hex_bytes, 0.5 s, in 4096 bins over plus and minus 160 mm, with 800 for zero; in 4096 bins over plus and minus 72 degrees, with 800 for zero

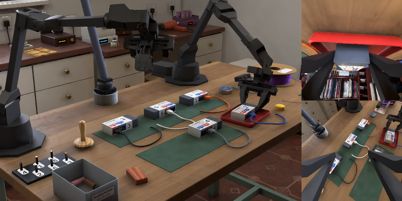R 8 336 1297, 14 72 68, 98 -3 -18, 66. L 383 583 1500, -40 74 -54, 80 -1 -60, 55. Camera 606, 0 35 94, 100 0 0

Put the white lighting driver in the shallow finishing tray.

80080080080080080003182880C81B7EF7FE803000
